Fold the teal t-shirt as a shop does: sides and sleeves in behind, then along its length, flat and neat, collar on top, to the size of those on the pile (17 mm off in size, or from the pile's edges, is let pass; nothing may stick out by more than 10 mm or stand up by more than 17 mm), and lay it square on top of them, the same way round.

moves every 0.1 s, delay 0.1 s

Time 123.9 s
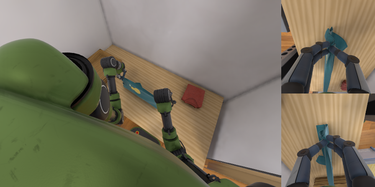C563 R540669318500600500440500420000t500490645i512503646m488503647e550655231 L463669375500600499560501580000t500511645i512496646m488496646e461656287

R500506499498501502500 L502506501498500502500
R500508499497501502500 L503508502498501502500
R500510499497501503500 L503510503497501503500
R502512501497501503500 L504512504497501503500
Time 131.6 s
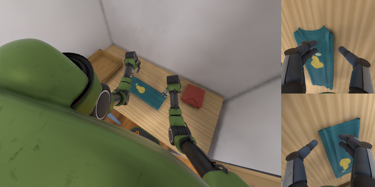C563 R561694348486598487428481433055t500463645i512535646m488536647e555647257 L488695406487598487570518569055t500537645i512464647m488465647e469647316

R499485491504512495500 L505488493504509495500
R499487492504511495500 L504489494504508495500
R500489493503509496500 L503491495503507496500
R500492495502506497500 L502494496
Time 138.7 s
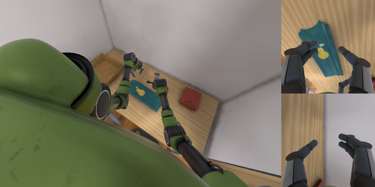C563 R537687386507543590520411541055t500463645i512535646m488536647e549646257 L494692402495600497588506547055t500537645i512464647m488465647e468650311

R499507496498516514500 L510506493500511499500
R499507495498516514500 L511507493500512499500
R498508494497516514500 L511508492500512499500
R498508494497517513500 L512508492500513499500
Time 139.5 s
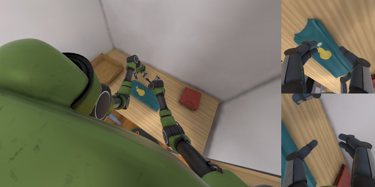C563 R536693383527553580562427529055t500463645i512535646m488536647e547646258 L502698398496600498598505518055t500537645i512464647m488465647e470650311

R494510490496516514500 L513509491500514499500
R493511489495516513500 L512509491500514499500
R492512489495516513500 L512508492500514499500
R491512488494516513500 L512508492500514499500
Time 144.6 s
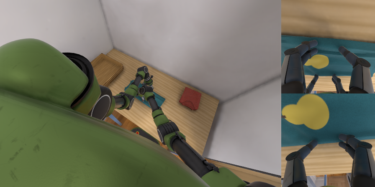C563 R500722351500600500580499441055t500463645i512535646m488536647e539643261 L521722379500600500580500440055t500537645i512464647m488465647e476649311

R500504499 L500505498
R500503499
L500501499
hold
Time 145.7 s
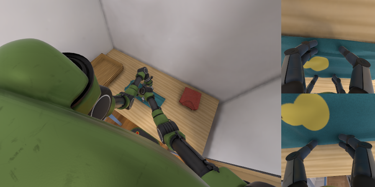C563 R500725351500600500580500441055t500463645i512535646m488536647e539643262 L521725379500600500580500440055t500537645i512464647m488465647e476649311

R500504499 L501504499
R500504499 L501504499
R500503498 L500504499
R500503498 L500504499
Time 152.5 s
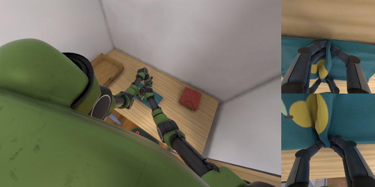C563 R500727351500600500580500441002t500486645i512506646m488504647e539642263 L521727379500600500580500440004t500512644i512491646m488491646e477649312

R500467498e501475499 L500468498i500518492e500474499
R500468498e501474500 L500468498e500474499
R500470498e500474501 L500470498e500474501
R500475498e500473503 L500474499e501474502
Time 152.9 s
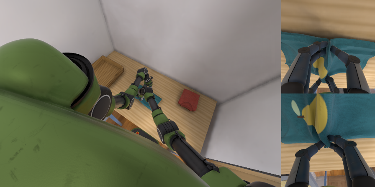C563 R500726351500600500580500441002t500486645i512506646m488504647e539643262 L521726379500600500580500440004t500512645i512491646m488491646e477650312

R500475499e500473502 L500475499e501474502
R500475499e500473502 L501475500e501474502
R500475499e500474502 L501475499e501474501
R500478498e500473503 L500478498e501474502
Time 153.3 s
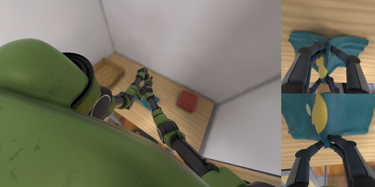C563 R500726351500600500580500441001t500486645i512506646m488504647e539643262 L521726379500600500580500440004t500512645i512491646m488491646e477650311

R501485498e499476505 L500485498e501477503
hold
hold
hold
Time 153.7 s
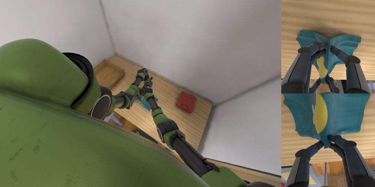C563 R500728351500600499580499441001t500486645i512506646m488504647e539642263 L521728379500600500580500440004t500512645i512491646m488491646e477648312

hold
hold
R500499498
hold
L500498499
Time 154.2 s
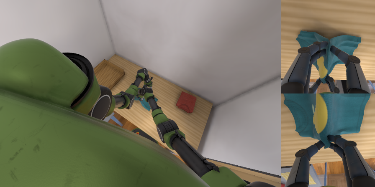C563 R500728351500600500580499441001t500486645i512506646m488504647e539642263 L521728379500600500580500440004t500512645i512491646m488491646e477648312

R500497499 L500497499
R500494499 L500494499500500499500
R500490498 L500491498499500498500
R500487498 L500486498498499497500
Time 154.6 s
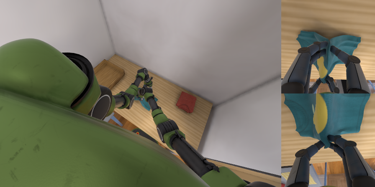C563 R500727351500600500580500441001t500486645i512506646m488504647e539642263 L521728379500600500580499440004t500512645i512491646m488491646e477648312

R500483498 L500482499497499496500
R501480498 L500479499497500495500
R501478498 L500478499496500495500
R501477498 L499477499496500495500
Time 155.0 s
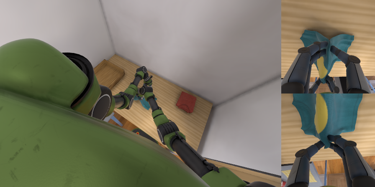C563 R500722351500600500580500441001t500486645i512506646m488504647e539643261 L521722379505600497580494441004t500512645i512491646m488491646e476649312

R500478498 L499477499496500495500
R500478499 L500477499497500495500
R500478499 L500478498497500495500
R500477499 L500477499496500495500
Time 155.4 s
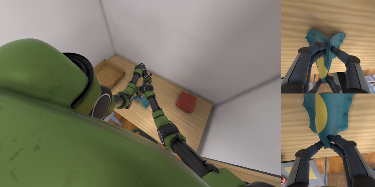C563 R500714351500600500580500441001t500486645i512506646m488504647e540645259 L521715379511599492580487441004t500513645i512491646m488492646e474649312

R500477498 L500477499496500495500
R500477498 L500477499496500495500
R500478498 L500478498496500495500
R500478498 L500477499496500495500
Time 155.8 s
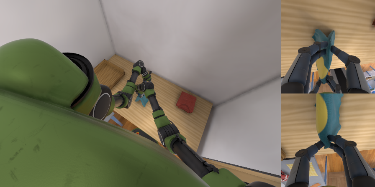C563 R500707351500600500580500441001t500486645i512506646m488504647e540645258 L521707379517598488579479442004t500513645i512492646m488492646e474648313

R500478498 L499477499496500495500
R500480498 L499479499497500496500
R501483498 L500483498497500496500
R501487498 L500488498
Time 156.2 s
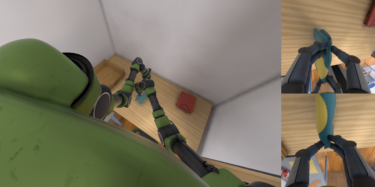C563 R500699351500600500580500441001t500486645i512506646m488504647e540645257 L521699379522596484577472443004t500513645i512492646m488492646e473648314

R501492498 L500492498
R500495499501500501500 L500495499
hold
hold
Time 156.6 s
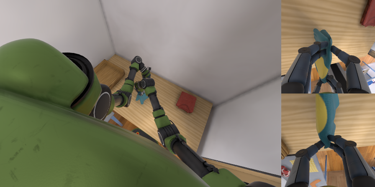C563 R500696351500600500580500441001t500486645i512506646m488504647e540645257 L521696379524595482577470443004t500513645i512492646m488492646e472648315

R501499498500500500500
hold
hold
R500500499
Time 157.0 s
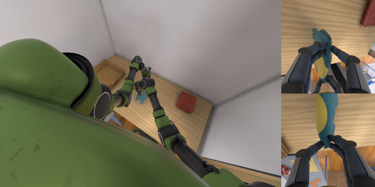C563 R500696350500600500580500441001t500486645i512506646m488504647e541645257 L521696379524595482577470443004t500513645i512492646m488492646e472648315

hold
R500499499
hold
hold
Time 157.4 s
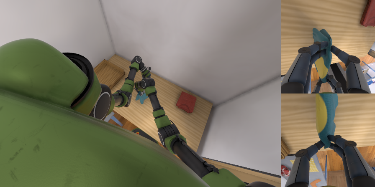C563 R500696351500600500580500441001t500486645i512506646m488504647e540645257 L521696379524595482577470443004t500513645i512492646m488492646e472648315

hold
hold
hold
hold
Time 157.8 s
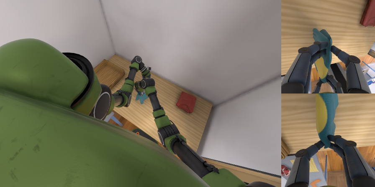C563 R500696351500600500580500441001t500486645i512506646m488504647e540645257 L521696379524595482577470443004t500513645i512492646m488492646e472648315

R501499498500499499500 L500499498500499499500
hold
R502499497499498498500 L499499499499498499500
R502498497499497498500 L499498499499497499500
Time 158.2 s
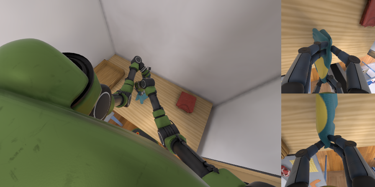C563 R500696351500600500581500441001t500486645i512506646m488504647e540645257 L521696379525595482577469444004t500513645i512492646m488492646e472648314

R503498497498495498500 L499498500499496499500
R504497496498494497500 L499497499500495499500
R506497495497493496500 L499497499500494499500
R508496495497492494500 L499497499499493499500
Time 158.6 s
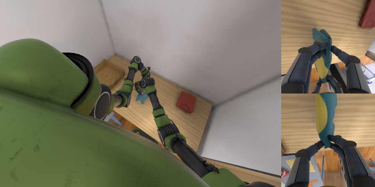C563 R501696350503600498584496445001t500486645i512506646m488504647e540645259 L521696379527595482579468448004t500513645i512492646m488492646e472648314

R510496494496491493500 L500496499499492499500
R512496493496490492500 L501495498499491498500
R514495491495489490500 L501495497499490498500
R516494491495488489500 L502494496499490497500
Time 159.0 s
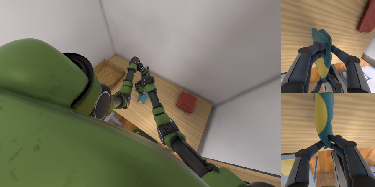C563 R505695348511599494588487455001t500487644i512506646m488504647e540643261 L520695379530594484583466455004t500513645i512492646m488492646e471649311

R518494490495487488500 L503494495499489497500
R520494489496486488500 L505494494499489497500
R522494488496486487500 L506494493499488497500
R524493488496485487500 L507493492499489497500
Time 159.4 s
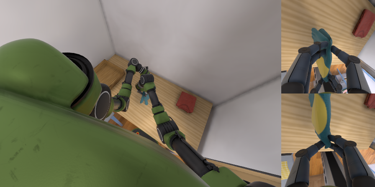C563 R511693345526596492591473469001t500487644i512506646m488504647e539642262 L521693378535593487587463467004t500513645i512492646m488492646e469651307

R525493488497485487500 L509493491499489497500
R526493488498486487500 L510493490500489497500
R527494487498486487500 L510493489500489497500
R527493488499486488500 L511493488500490497500
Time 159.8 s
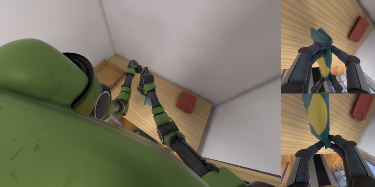C563 R520691342542591494590458487000t500487644i512506646m488504647e539643260 L524691376539591491589460479004t500513645i512492646m488492646e468653301

R528494487499486489500 L512493488500490498500
R528494488500487489500 L513493488500491498500
R529494487500487490500 L513493487500491498500
R529494488501487491500 L513493486500492498500
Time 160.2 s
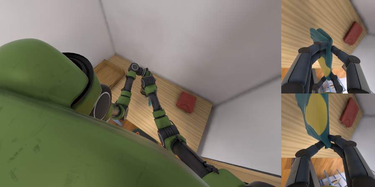C563 R530689338554584501584446502000t500488644i512506646m488504647e541646256 L528689373542590495590457490003t500513645i512492646m488492646e467655294

R530494488501487491500 L514494485500492499500
R531495488501487492500 L515494485500492499500
R531495488501488492500 L516494485500492499500
R531495488502488493500 L516494485500493500500
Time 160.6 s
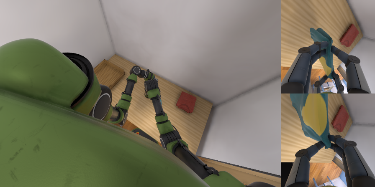C563 R540687335561578512577437514000t500488644i512506646m488504646e544650249 L533687368544590499590456499003t500512645i512492646m488492646e466656287

R531495488502488493500 L517494484500493500500
R531495488502488494500 L517494483500493500500
R531495488502488495500 L518495482500493500500
R531495488502488495500 L518494482500494501500
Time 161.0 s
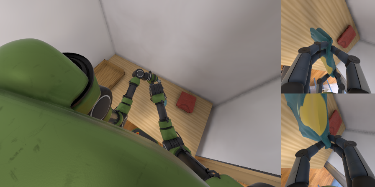C563 R551685331565573523569431524000t500488644i512506646m488504646e547653241 L539685364544590503590456507003t500512645i512492646m488492646e465657282

R532496488502488495500 L519495482500495502500
R532496488501488496500 L520495482500495502500
R532496489501489497500 L520495482500495502500
R533496489502489497500 L520496482499495502500
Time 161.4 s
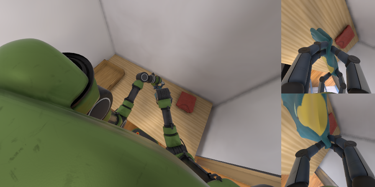C563 R562684328564569534561428532000t500488644i512506647m488503646e551655232 L545683358542591506590458513003t500512645i512492646m488492646e464657279

R533496489502489497500 L521496482499495503500
R532497488501489497500 L521496481499495503500
R532497489501489498500 L522496480500496503500
R532497489501489498500 L522496480500496503500
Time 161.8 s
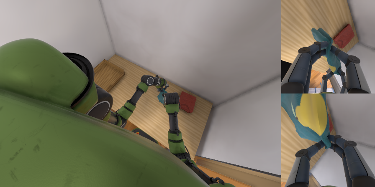C563 R573683324561567543554425539000t500488644i512506647m488503646e554657224 L552682352538592507590461519003t500512645i512492646m488492646e464657278

R532497489501489499500 L523496480499496504500
R532498489501489499500 L523497481499497504500
R531498490501489499500 L522498481499497504500
R530498491501490499500 L521498481499498504500
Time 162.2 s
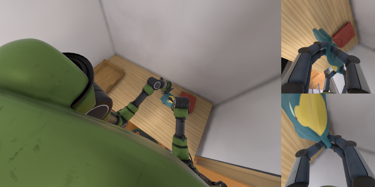C563 R585682321555565552548424545000t500488644i512506647m488503646e554657218 L560681346533594508591466523003t500512645i512492646m488492646e465657279

R528498491501491499500m500483491 L520497482499498503500
R525498491500492499500 L519498484499498503500
R523499492500493499500 L517499485499498503500
R520498493500494499500 L515499487499499503500
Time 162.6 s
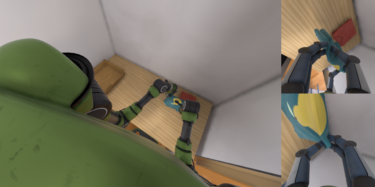C563 R595681319549565559542424549000t500488644i512506647m488503646e554657215 L567681340529595508592470526003t500512645i512492646m488492646e468657280

R517499494500495499500 L513499488499499503500
R514499495500495499500 L511498490
R511499496500496500500 L509498492499500501500
R509499497500497500500 L507499494499500501500
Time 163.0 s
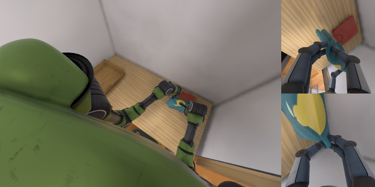C563 R601681317545564562537423552000t500488644i512506647m488503646e554657214 L572681335525596508593474527003t500512644i512492646m488492646e472656282

R506499497500498500500 L505500495
R505500498 L503499496
R503499498500499500500 L501499497
L501499498
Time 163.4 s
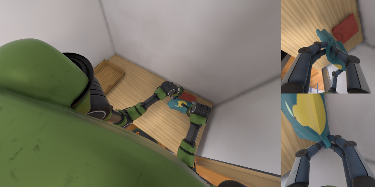C563 R604681316543564563536423553000t500488644i512506647m488503646e554657214 L575681334524597507593475528003t500512644i512492646m488492646e474656283

R500499499 L500499498
L500499499500500501500
L499499499
hold
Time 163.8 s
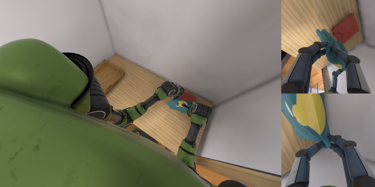C563 R605681316543564563536424554000t500488644i512506647m488503646e554657214 L575681333524597507593475528003t500512644i512492646m488492646e474656283

hold
hold
hold
R498499499 L498499499
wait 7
B501499500
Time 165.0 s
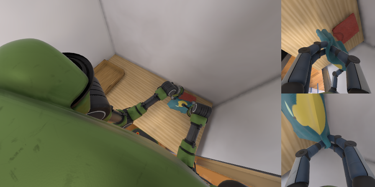C563 R604681316543564563536424554000t500488644i512506647m488503646e554657214 L575681333523597507593476527003t500512644i512492646m488492646e474656283

B504491500
B510477500
B516464500
B519458500
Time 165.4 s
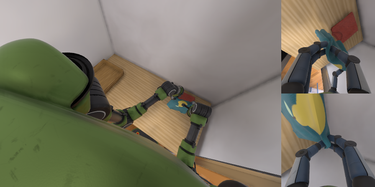C563 R606680316543564563535423554000t500488644i512506647m488503646e556657214 L577680333524597506593475528003t500512644i512492646m488492646e476656282

L508501498 B518460500
R502500499500499500500 B514470500
B507486500
hold
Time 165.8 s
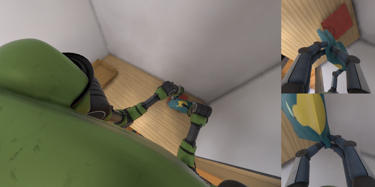C563 R602682316542565564536424554000t500488644i512506647m488503646e548657215 L573682334522597507593477527003t500512644i512492646m488492646e468656284

hold
hold
hold
hold
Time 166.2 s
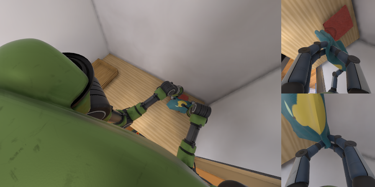C563 R605680316543564564535423554000t500488644i512506647m488503646e557657213 L576680333524597507593475528003t500512644i512492646m488492646e477656282

hold
hold
hold
hold
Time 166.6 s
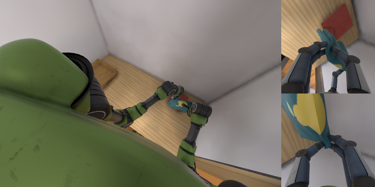C563 R604681316542565564536424554000t500488644i512506647m488503646e552657214 L574681334523597507593476528003t500512644i512492646m488492646e472656283

hold
hold
hold
hold
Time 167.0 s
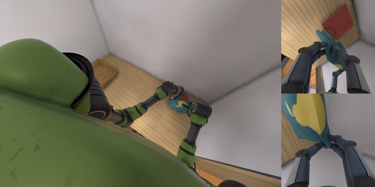C563 R605681316542564564535423554000t500488644i512506647m488503646e554657214 L575681333523597507593476527003t500512644i512492646m488492646e475656283

hold
hold
hold
hold
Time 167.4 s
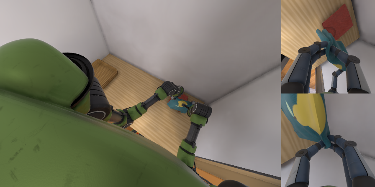C563 R604681316542564564535424554000t500488644i512506647m488503646e553657214 L575681333523597507593476527003t500512644i512492646m488492646e474656283

hold
hold
hold
hold
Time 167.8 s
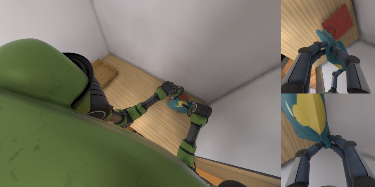C563 R604681316542564564535424554000t500488644i512506647m488503646e554657214 L575681334523597507593476527003t500512644i512492646m488492646e474656283

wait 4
L499500499
R499500499
R499502499 L499502499
R499504499499500501500 L499504500
